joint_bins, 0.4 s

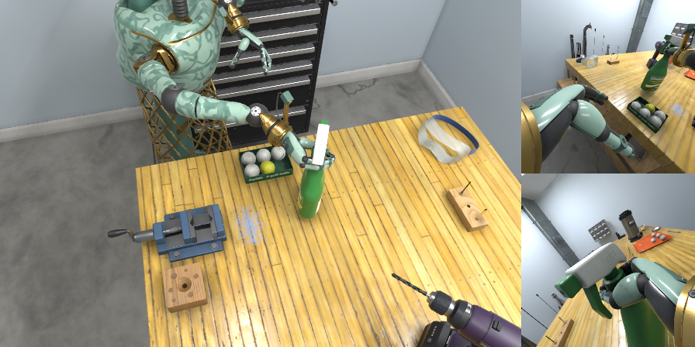R joints 113 34 66 56 43 31 -28, 673 -254 227, 87 45 -21, 46 -89 0, 0, tips 12 35 102, 16 42 102, 5 39 104. L joints 144 28 83 142 76 66 -8, 316 -33 169, 25 -75 -61, -91 -40 11, 81, tips 13 10 103, 18 -89 104, 3 -89 105. Torso joints 632. Camera 809 -797 936, -29 49 -82, 86 52 1

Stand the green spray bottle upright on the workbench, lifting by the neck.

119 132 130 136 101 128 150 1 128 128 128 128 128 128 128 128 128 128 128 128 128 128 128 128 255 128 128 128 128 128 128 128 128 128 128
